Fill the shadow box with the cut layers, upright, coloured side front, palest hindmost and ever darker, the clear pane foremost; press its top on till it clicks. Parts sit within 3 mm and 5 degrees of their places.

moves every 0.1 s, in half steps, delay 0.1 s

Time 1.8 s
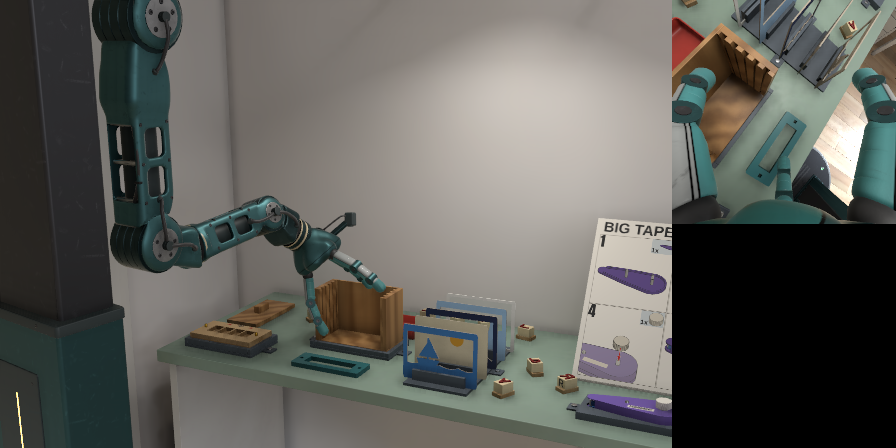C512 R504628662563576487470509405148t500416653i573542653m427542653e421584601

hold
R510488498499502502500t500506500i495497500m505497500
R525468492497506503500t500512500i490494500m510494500
R541448487499508504500t500511500i490494500m510494500
R554432482498512506500t500509500i491495500m509495500
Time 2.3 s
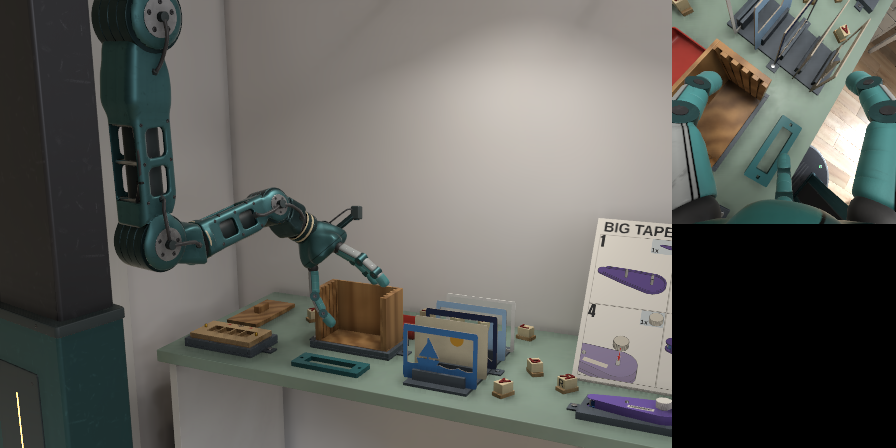C512 R509622660561577484467507406130t500426653i564537653m436537653e424584604

R560422479497514507500t500506500i491495500m509495500
R563420479497514507500t500505500i491495500m509495500
R556430481497512507500t500505500i491495500m509495500
R543444486496510505500t500507500i491495500m509495500
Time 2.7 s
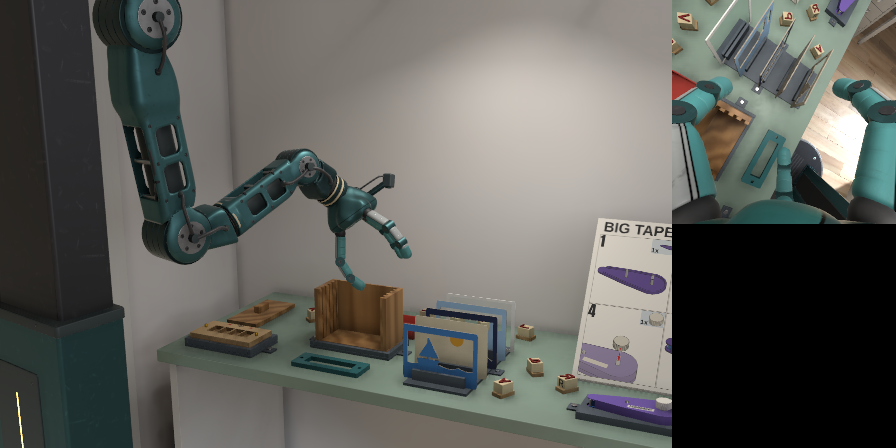C512 R522606656555580477458503409110t500434653i553531653m447531653e435582613

R526466490497506503500t500508500i491495500m510495500
Rt500508500i490494500m510494500
Rt500508500i490494500m510494500
Rt500508500i490494500m510494500
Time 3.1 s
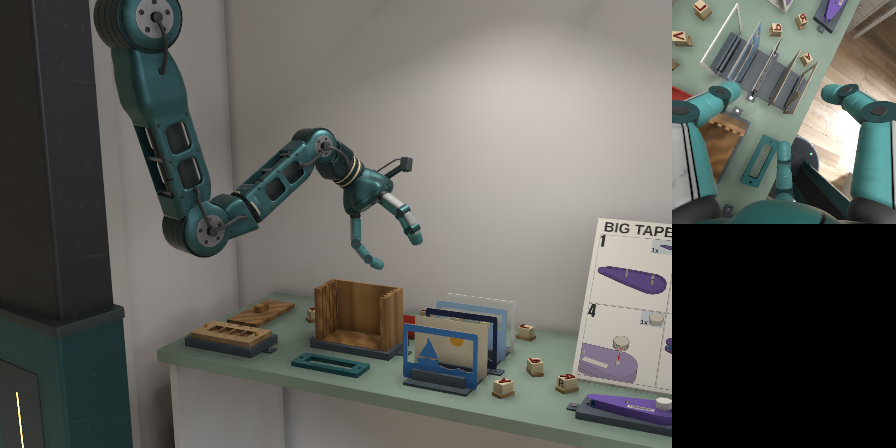C512 R525601654553581475455502411086t500443653i542524653m458524653e439582615

Rt500508500i490494500m510494500
R500502500t500508500i489494500m511494500
R500514500t500511500i489494500m511494500e500514500
R500530500t500512500i489493500m511493500e500532500
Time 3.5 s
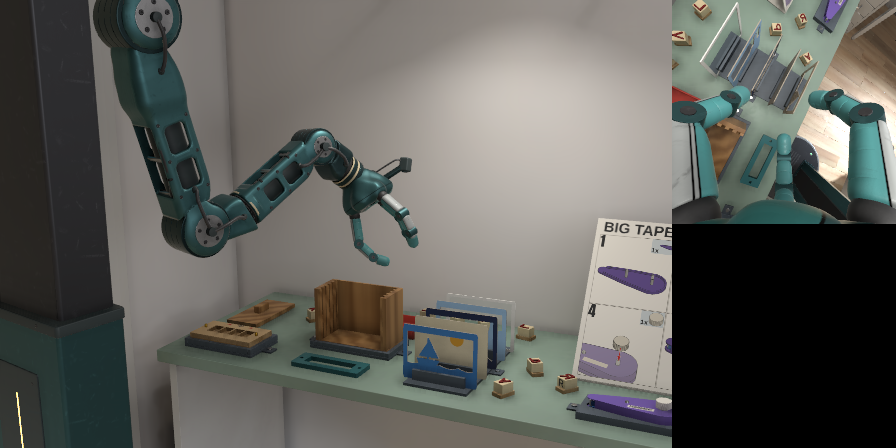C512 R525603654553581475455502411060t500454653i530517653m470517653e439583615

R500542500t500513500i489493500m511493500e500542500
R502550501t500513499i489494499m511494499e497544497
R500550500t500513499i494497499m506497499e497542497
R500544500t500513500i495497500m504497500e498540499
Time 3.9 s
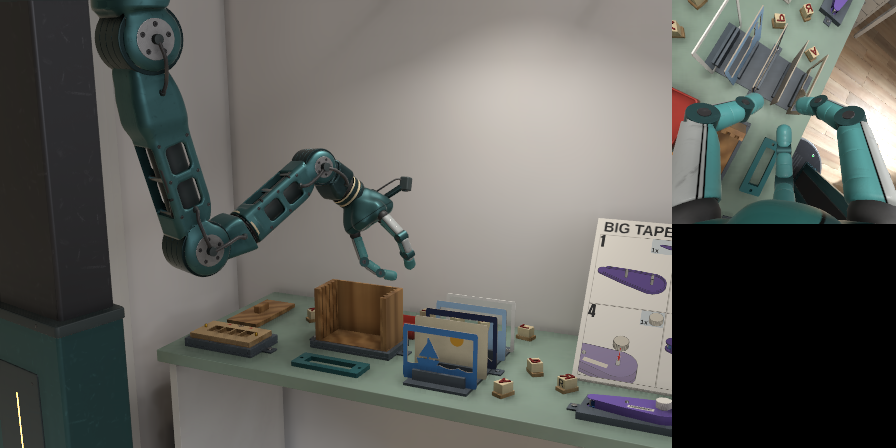C512 R525613654553581475455502411031t500471652i518510652m482510652e438592615

R500540500t500511500m502499500e500540500
R500540500t500505498i490494496m511494496e500540500
R500538500t500514492i479488487m521488487e500540500
R500534500t500502500i498499499m502499499e502540501
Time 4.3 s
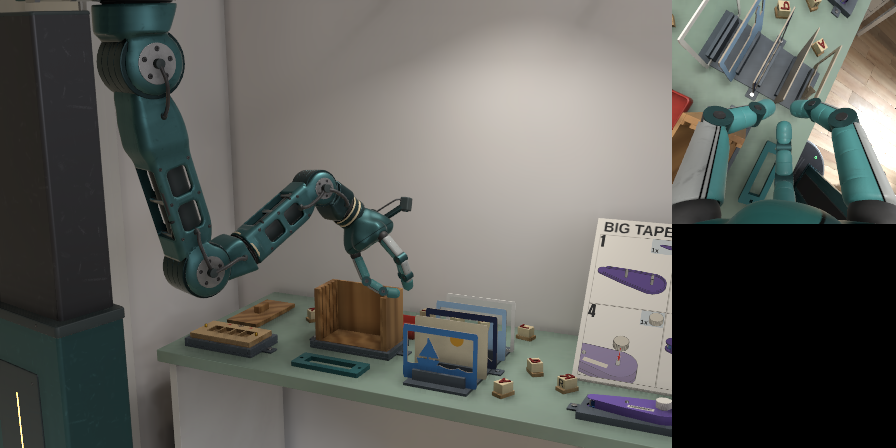C512 R525621654553581475455502411015t500481651i512507651m488507651e438598615

R500524500t500507498i495497497m504497497e503538503
R500512500t500508497i490494494m510494494e503522503
Rt500496503i508504504m492504504
hold
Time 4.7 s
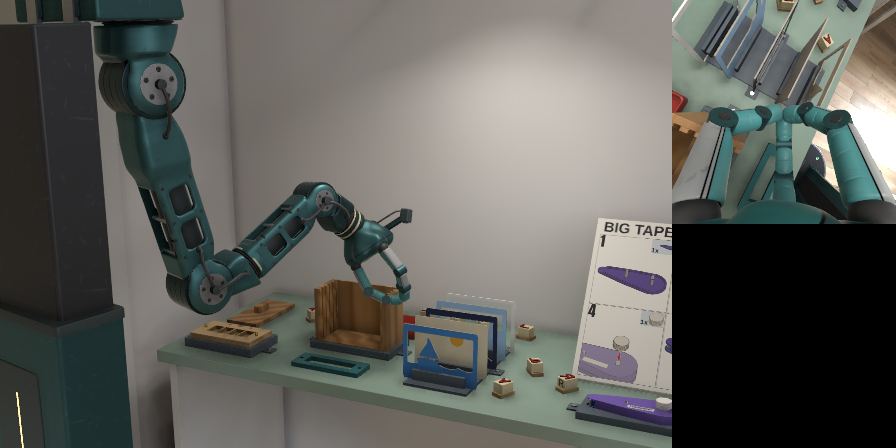C512 R525625654553581475455502411001t500489648i507504648m493504648e439606615

hold
hold
R520494485500502503500
R544486468499504504500
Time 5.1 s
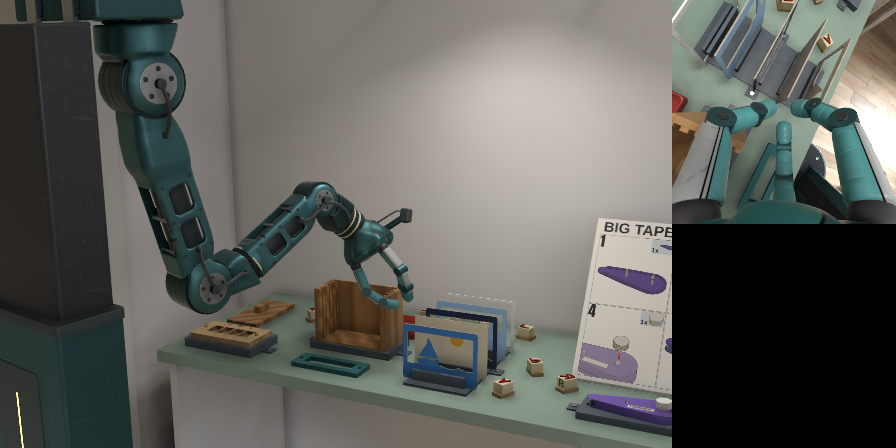C512 R525625654553581475455501411019t500482653i515509653m485509652e439605615

R563478453499504507500
R571478447498504509500
R562488455497504507500
R540502470498504506500
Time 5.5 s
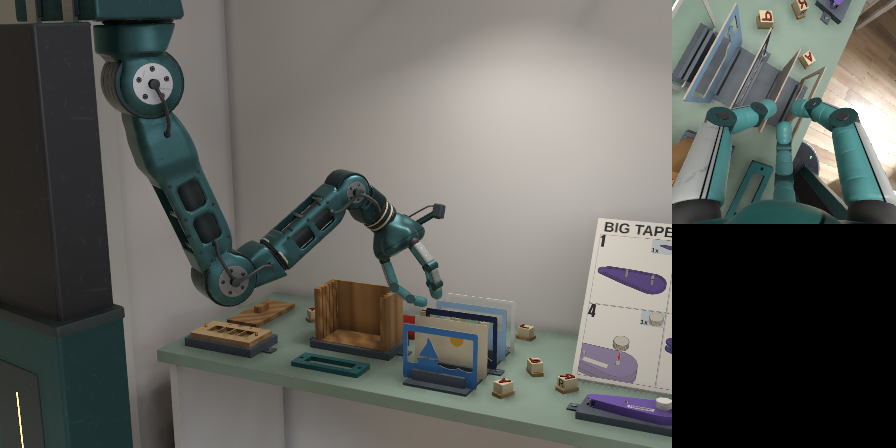C512 R539621644548583472452498412019t500482653i515509653m484509652e449603617

R518506487
hold
hold
hold
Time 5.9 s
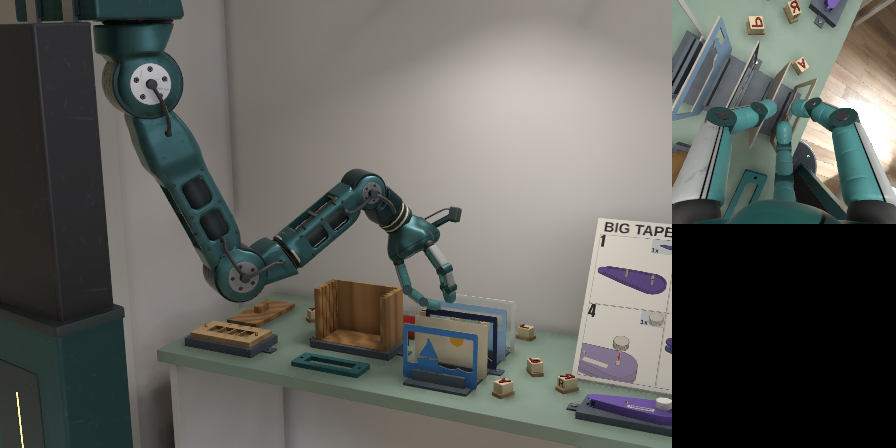C512 R543622641546584471451496413019t500482653i515509653m484509652e453601617

hold
R507514503
R512528507
R511536506
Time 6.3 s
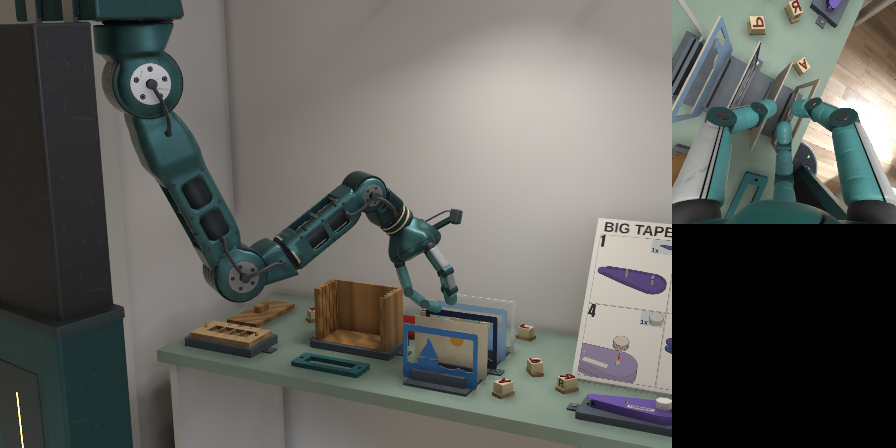C512 R544624641546584471451496413019t500482653i515509653m484509652e453601617

R507538503t500504500i497498500m502499500
R503536500t500506500i495497500m504498500
R498530499t500506500m504497500
R498518499t500506500i495497500m505497500
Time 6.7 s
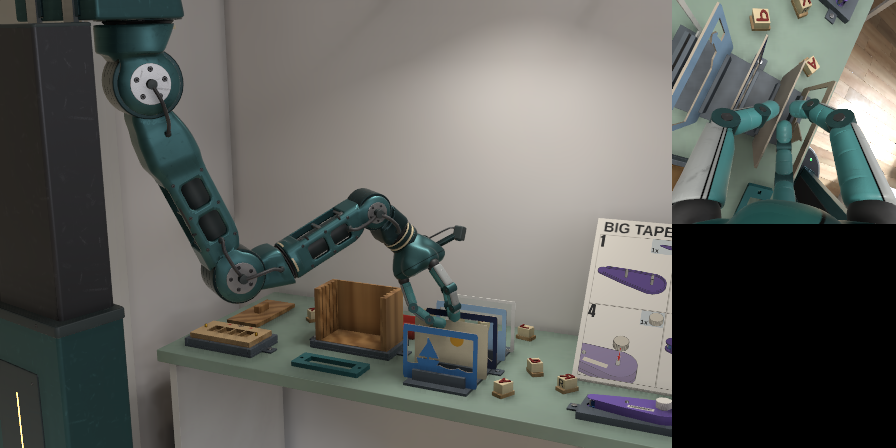C512 R545632642546584471451496413013t500486653i512507653m487508653e453601617

Rt500506500i495497500m505497500
Rt500506500i495497500m505497500
Rt500502499i498499499m501499499
Rt500514492i484491489m515491490
Rt500525483i471483475m528484476
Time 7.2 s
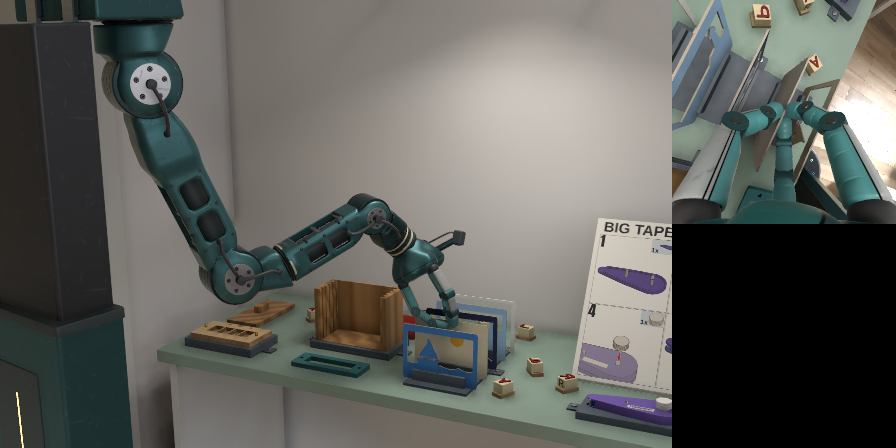C512 R545633642546584471451497413002t500490653i508505653m492505652e452602616

Rt500533475i464479464m535480466
Ri466480467m532481469
R500496500i467481468m531482470
R499476502t500531477m531482471
R500448503
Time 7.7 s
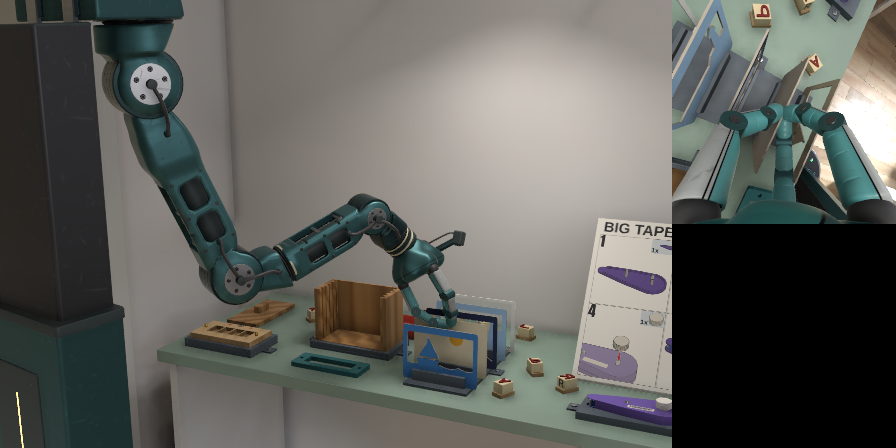C512 R545633642546584471451497413000t500491653i506503651m494503650e452602616

R499422507
R497402510
R489396517500500500500t500532476i468480469m530481471
R480402528501500498500
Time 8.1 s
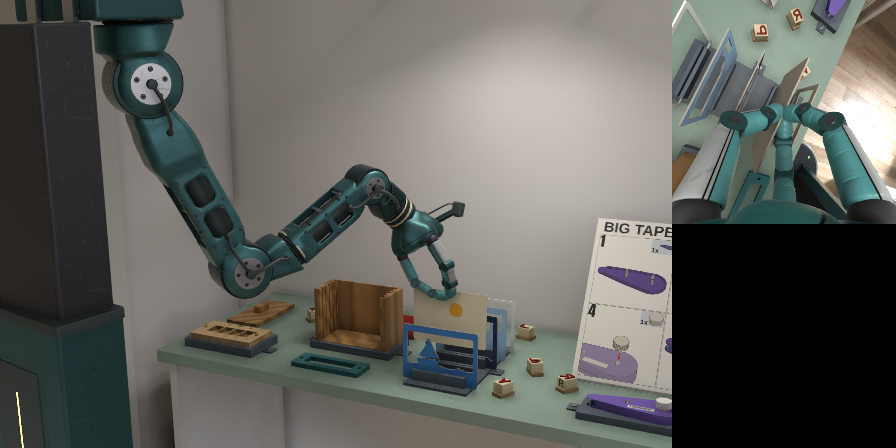C512 R544614644546584471452497413000t500491653i505503651m494503650e458598621

R463426549i468480469m530481471
R443454570i468480469m530481471
R433482582500502500500i469480469m530481472
R431498586i469480469m530481472
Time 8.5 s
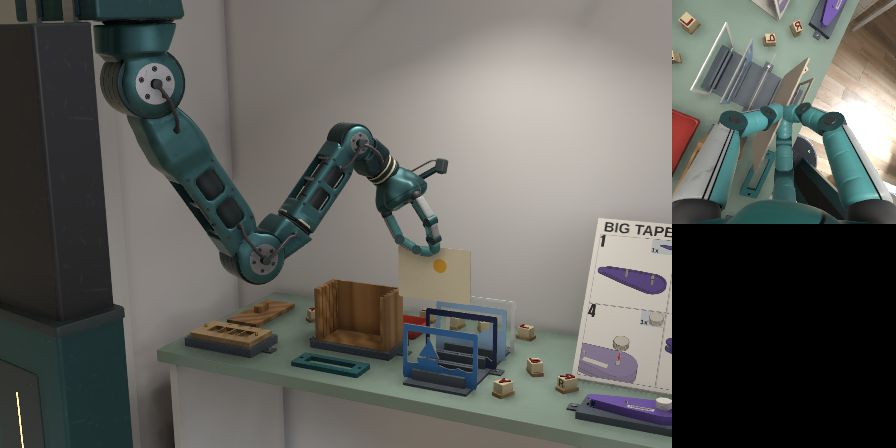C512 R536601653547584472452498412000t500491653i505503651m494503650e459596627

R429506584i469480469m530481472
R429506584503500500500i469480469m530481472
R431506586i469479469m529481472
R432506584i469479469m529481472
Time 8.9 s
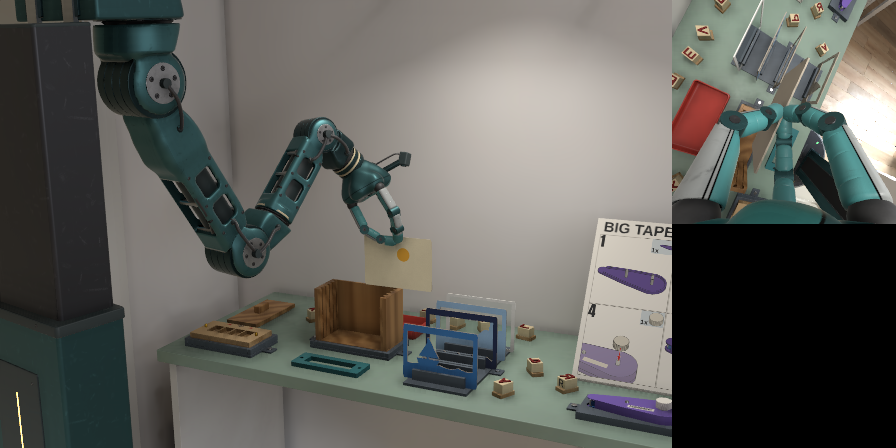C512 R521601672547584473451499413000t500491653i505503651m494503650e452596635

R443504570i469479469m529480472
R457504550t500532475i469479469m529480472
R477502528i469479469m529480472
Ri470479469m529480472
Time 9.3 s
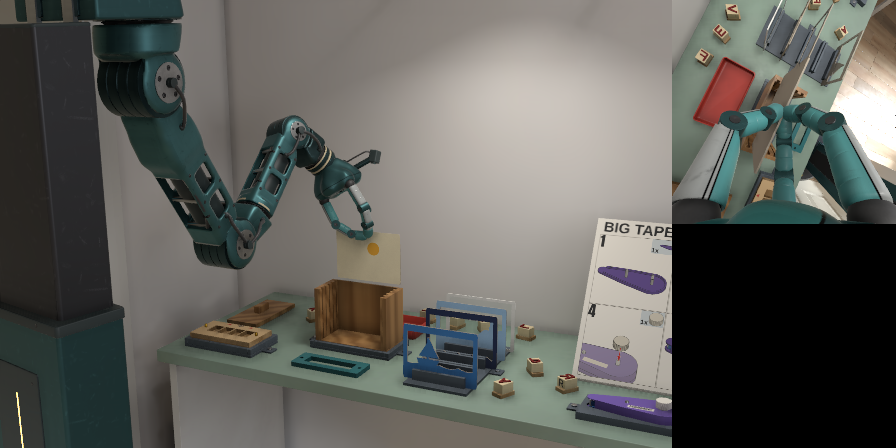C512 R508602688547584473451499413000t500491652i505503651m494503650e446594643

R501500498i470479469m529480472
Ri470479469m529480472
Ri470478470m529480473
Ri470478470m528480473
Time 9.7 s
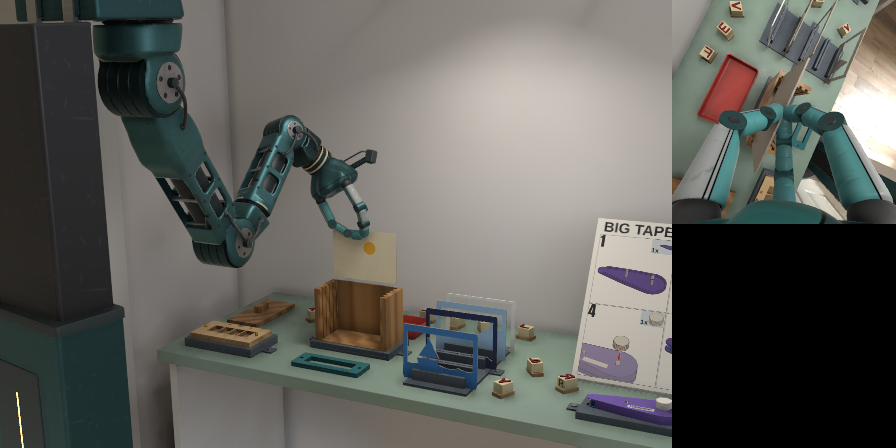C512 R508602689547584473451500413000t500491652i505503651m494503650e446594643

R500504500i470478470m528480473
R498508499501500498500i470478470m528480473
R500514497i470478470m528480473
R498516499i470478470m528480473
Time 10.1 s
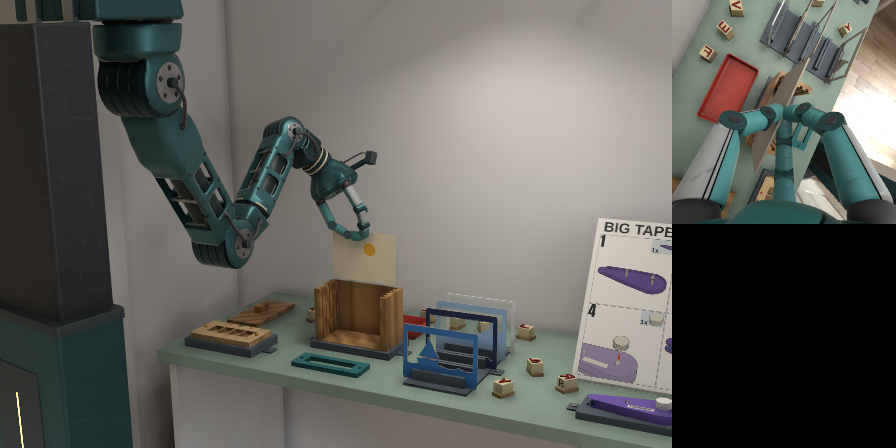C512 R508604688548584473451500413000t500491652i505503651m494503650e445595642

R498524499t500533475i470478470m528480473
R500532500i470478470m528480473
R500546500i471478470m528480473
R500558500i471478470m527480474
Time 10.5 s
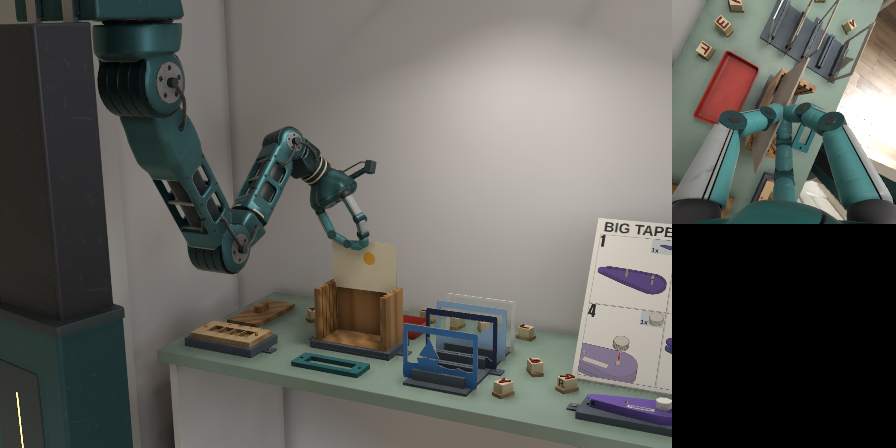C512 R508610688548584473451500413000t500491652i505503651m494503650e444597639

R500560500t500518489i484487487m515488488
R500554500t500499500i499500500m501500500
R500542500i501500500m499500500
R498532499t500499500i501501500m499501500
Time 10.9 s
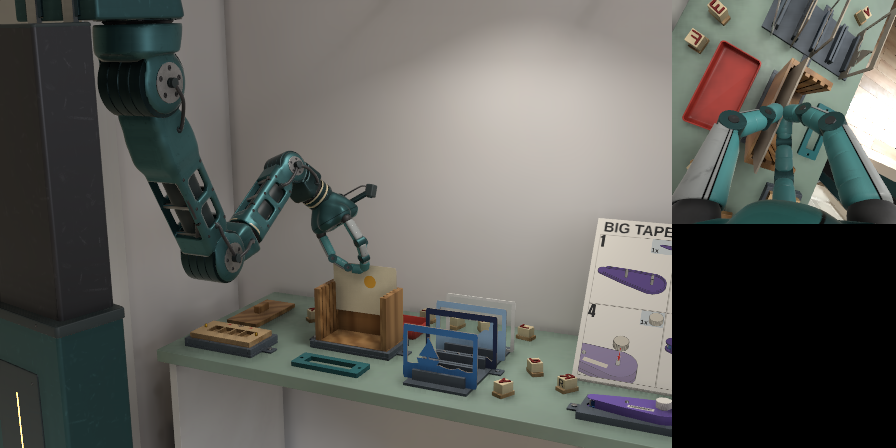C512 R508622688548584473451500413001t500489653i507504652m493504651e441600635

R498520499t500500499i501501499m499501499
R500508500t500499499i502501499m498501499
Rt500494499i507504500m493504500
Rt500493500i509505501m491505502
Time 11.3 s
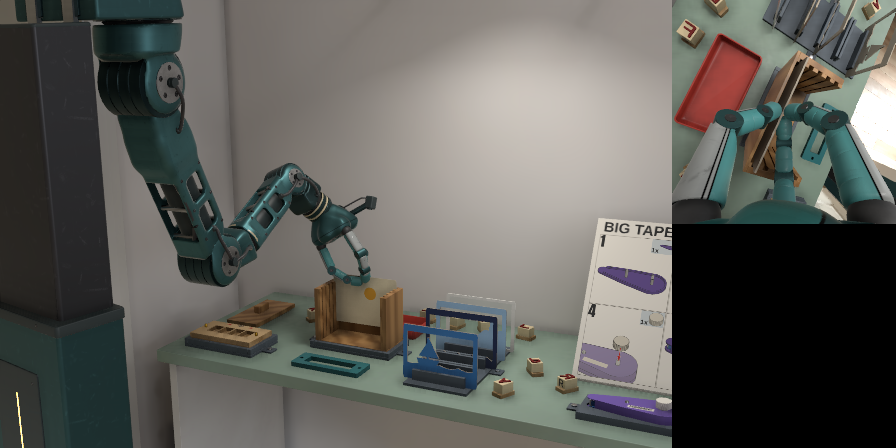C512 R508626688548584473451500413005t500487652i508505651m491505650e441600634

Rt500494500i507504501m493504502
R500500500t500498500i503502501m497502501
Rm500500501
R508488496t500501500
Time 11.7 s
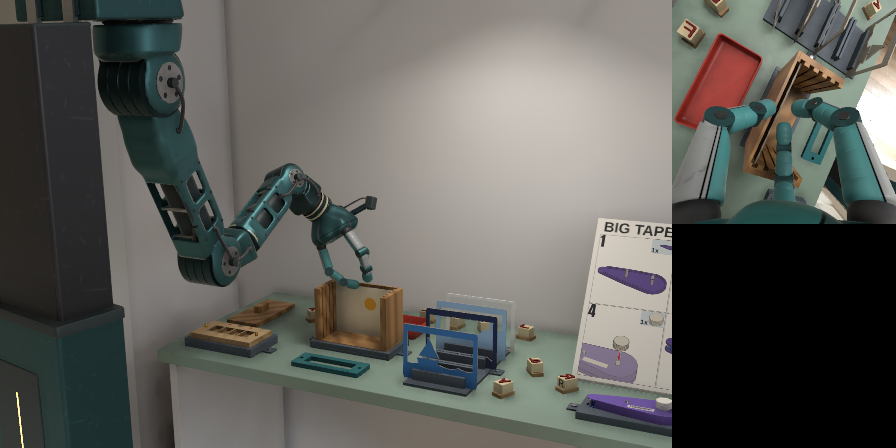C512 R508626688548584473451500413021t500481652i516509652m484509652e441600634

R520468491
R542464480
R569478466499498502500
R586492457497500500500
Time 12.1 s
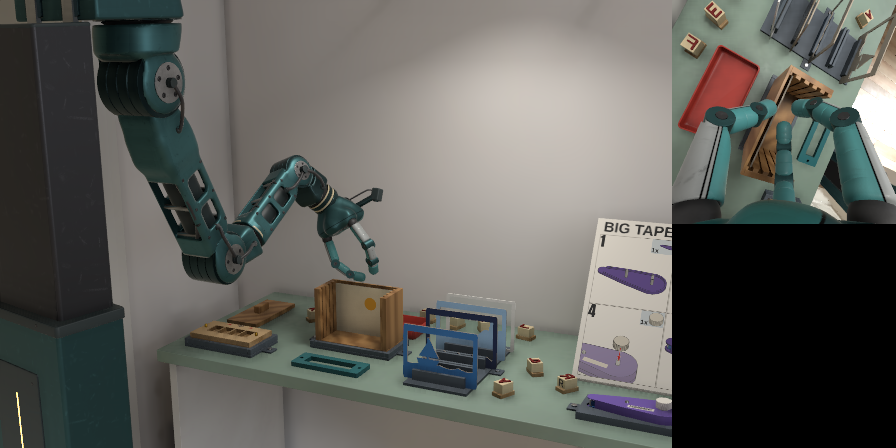C512 R512621686548584474451501413020t500482652i516509652m485509653e444599635

R593504455497500500500
R593510455
R593510455498500499500
R590510455498500499500
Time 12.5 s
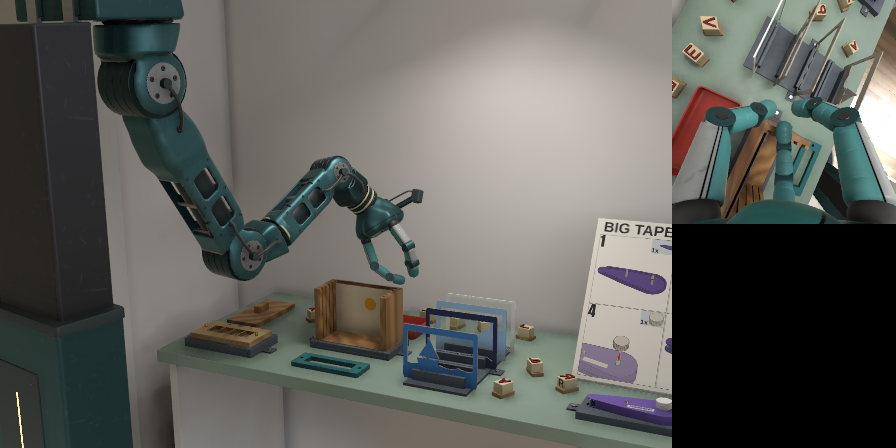C512 R535621675547584472451498413020t500482652i516509652m485509653e456596633

R592510456497500500500
R584510460
R565508468498498499500
R540504479
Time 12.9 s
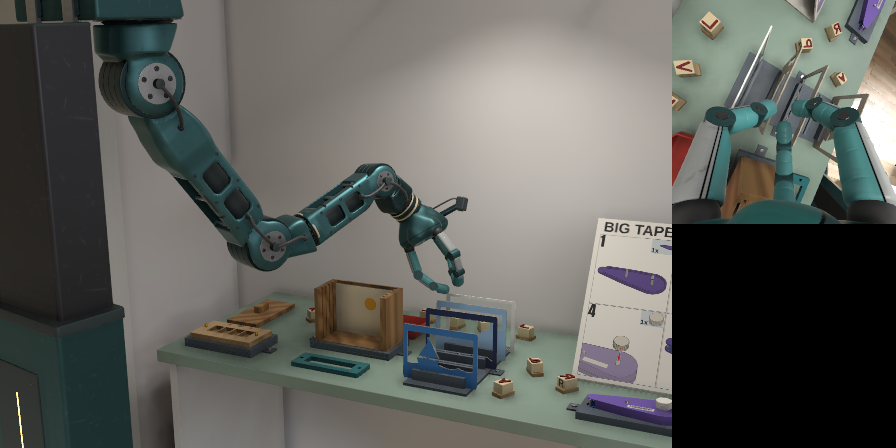C512 R553623666547583470451496413020t500482652i516509652m485509653e466591631

R516500493
R501500498
hold
hold
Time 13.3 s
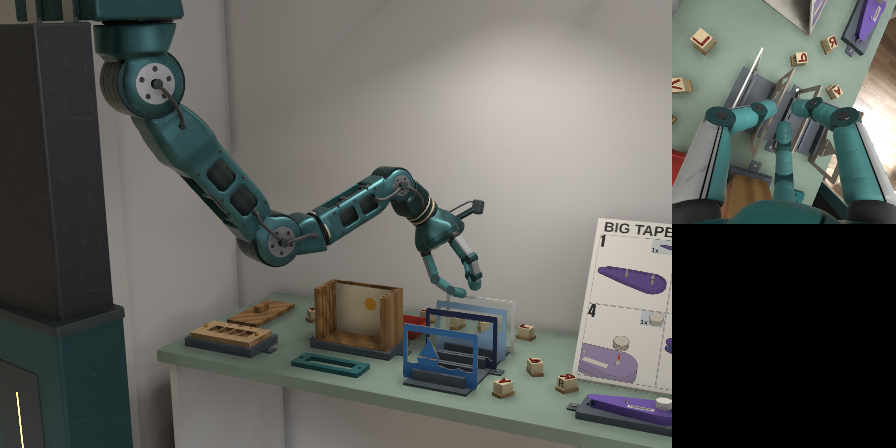C512 R557624664548583470452496413020t500482652i516509652m485509653e467591631

R499520502
R499540502t500502500i498499500m503498500
R500544500t500504500i496498500m505497500
R500538500500500500500t500505500
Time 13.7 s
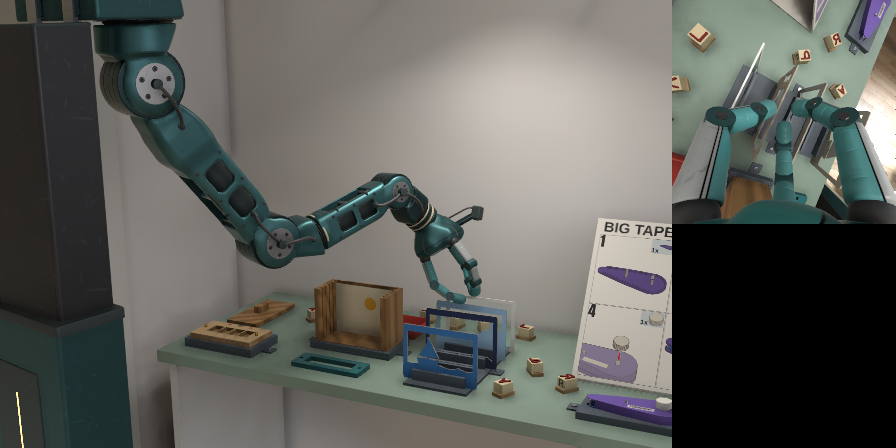C512 R557629664547583470452496413017t500483652i515509652m486508653e466591631

R498524499t500505500i496498500m505497500
Rt500505500i496498500m505497500
Rt500504500i496498500m505497500
Ri496498500
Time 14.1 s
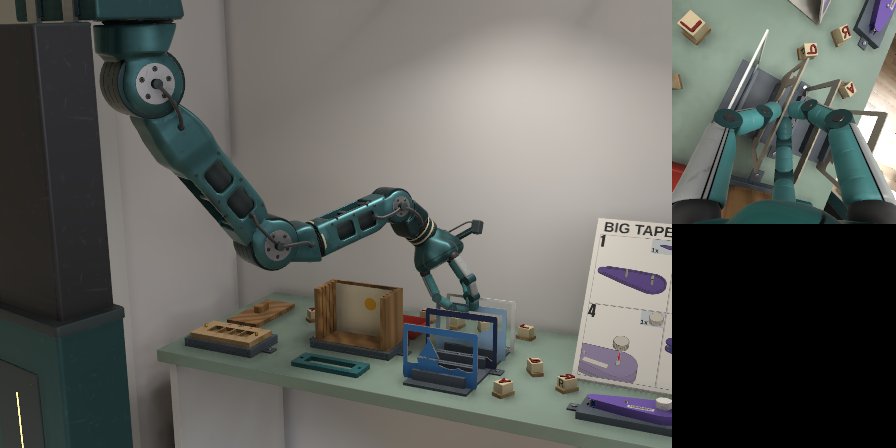C512 R557633664547583470452496413007t500488652i511507652m491505653e466592630

Rt500499500i496497500m501500499
Ri497499500
Rt500513493i486492491m517490489
Rt500525485i473485477m530483476
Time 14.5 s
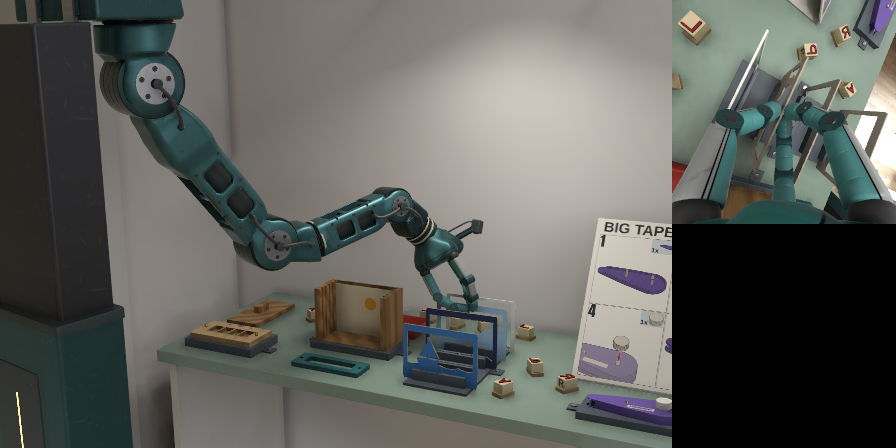C512 R557633664547583470452496413001t500489653i507504652m493504652e466592630

R500496500t500532477i466480464m537478463
R502476501t500531478i467481466m536479464
R500452503i467481467
R497426503t500530479
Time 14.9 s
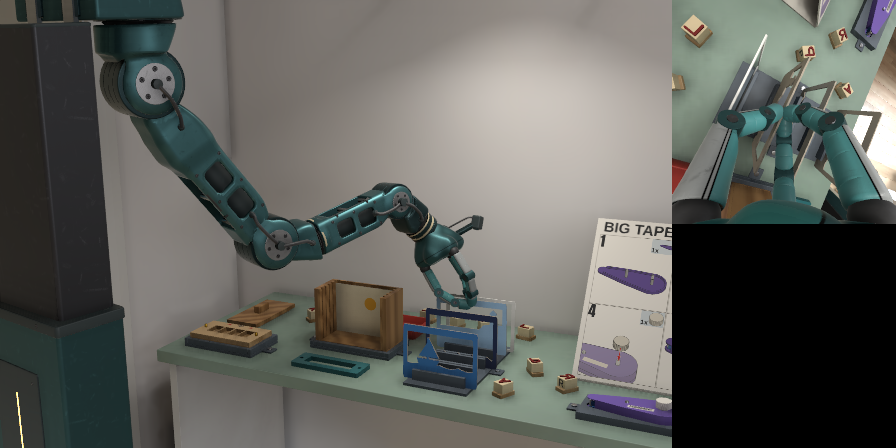C512 R557630664547583470452496413000t500491652i505503651m495503651e466592630

R493408505
R487400510
R476402514503502500500
R448426523
